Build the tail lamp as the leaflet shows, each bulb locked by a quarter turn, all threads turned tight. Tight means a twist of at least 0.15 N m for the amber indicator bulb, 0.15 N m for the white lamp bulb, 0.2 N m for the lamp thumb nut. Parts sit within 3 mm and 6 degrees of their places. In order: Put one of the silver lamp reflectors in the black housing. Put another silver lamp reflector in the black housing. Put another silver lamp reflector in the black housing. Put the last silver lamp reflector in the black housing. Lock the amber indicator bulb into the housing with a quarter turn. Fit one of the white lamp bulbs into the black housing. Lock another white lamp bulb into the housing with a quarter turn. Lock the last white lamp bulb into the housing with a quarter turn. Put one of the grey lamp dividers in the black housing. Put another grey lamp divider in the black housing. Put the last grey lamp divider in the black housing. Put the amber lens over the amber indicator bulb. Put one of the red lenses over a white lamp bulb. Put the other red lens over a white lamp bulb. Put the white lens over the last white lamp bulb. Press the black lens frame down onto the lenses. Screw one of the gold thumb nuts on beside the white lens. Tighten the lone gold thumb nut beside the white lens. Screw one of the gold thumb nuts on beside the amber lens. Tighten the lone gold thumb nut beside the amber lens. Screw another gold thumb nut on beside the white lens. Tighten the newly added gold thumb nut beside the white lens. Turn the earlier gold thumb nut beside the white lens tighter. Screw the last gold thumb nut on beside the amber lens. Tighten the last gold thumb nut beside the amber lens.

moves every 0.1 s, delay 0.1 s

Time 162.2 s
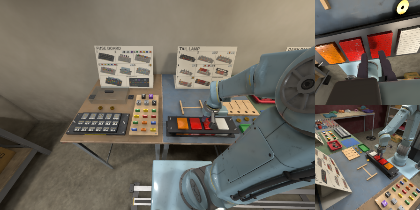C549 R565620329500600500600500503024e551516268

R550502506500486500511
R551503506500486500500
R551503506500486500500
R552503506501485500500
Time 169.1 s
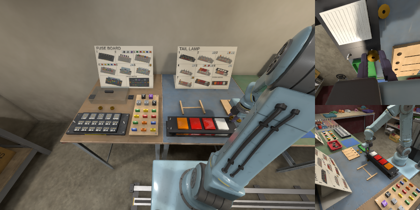C549 R605626332500600500501500600024e563520288

R496502501500541500500
R495501502499549500500
R495501502499551500500
R496501503499551500500e490501509
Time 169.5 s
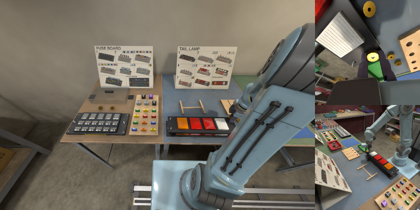C549 R604627332500600500549500587023e561521290

R497501504499552500500
R497501505499553500500
R498501505499554500500
R499501506499555500500
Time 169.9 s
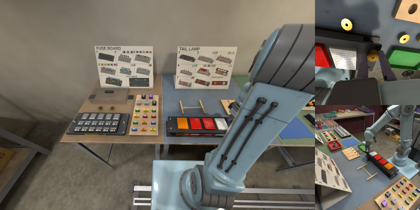C549 R602627334500600501597500526023e557521293

R501501506499557501500e488506517
R502501506500559501500e486507519
R503501506500559500500
R504501505499558500500
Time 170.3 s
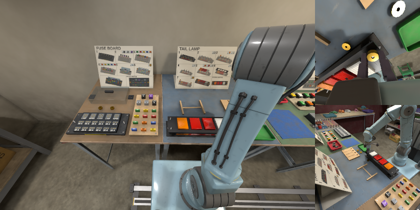C549 R603627336500600500583500444023e552523299

R505501504500558501500
R506501503500559500500e483513526
R506501502500558500500e481516528
R506501500500558500500e482519529
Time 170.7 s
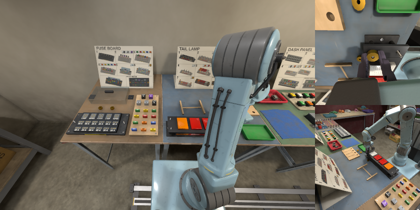C549 R605627338500600500510500400023e546528309

R506501499500558500500
R506501498500559500500
R505501497500559500500
R504501496500558500500
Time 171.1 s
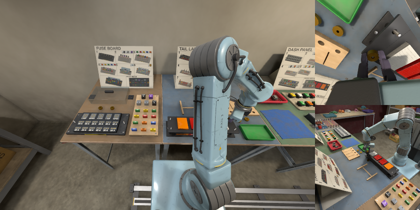C549 R607627337500600500429500430023e538536321

R503501496500558500500
R502501495500558500500e486536533
R501501495500559500500e487539532
R500501496500553500500e491536527
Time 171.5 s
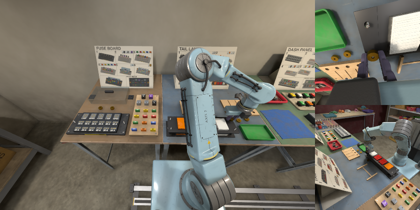C549 R608627334500600500400500509023e531549334

R500501498500531500500
R501501500500511500500
hold
hold
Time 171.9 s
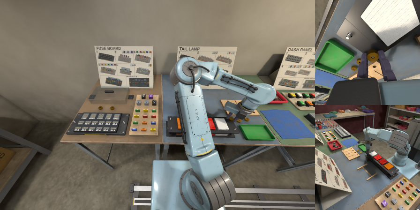C549 R608627333500600500418500557023e528558341

R502501501500494500512
R504501501500486500500
R504501503500468500500
R503500505500451500500
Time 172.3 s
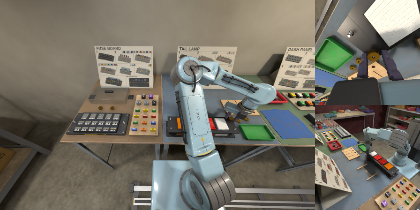C549 R608628333500600500413500549035e529557340

R502499507500442500500
R500499508500441500500
R497499508501441500500
R495500507501441500500
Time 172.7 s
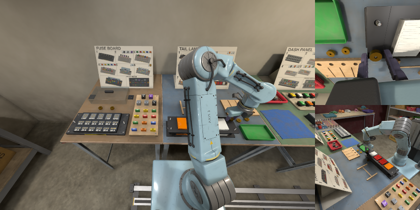C549 R609628336500600500404500471035e535543329

R494500505500442500500
R493499504500442500500
R492499503500442500500e514482474
R491500501500442500500e513485476
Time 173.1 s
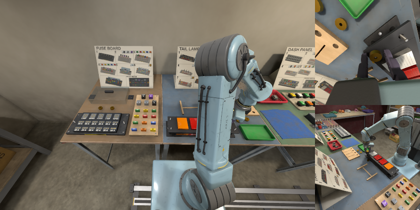C549 R607628338500600500463500407035e543532315

R491500499500442500500e515486475
R493499496501441500500e515487475
R493499496501441500500
R493500494500442500500
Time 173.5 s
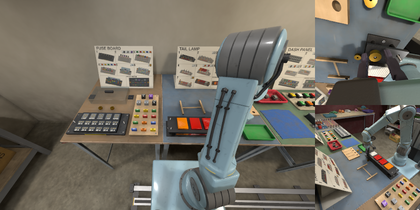C549 R603627338500600500550500413035e549525304

R496500493500442500500
R498500492501441500500
R499500492501444500500
R500499492500447500500
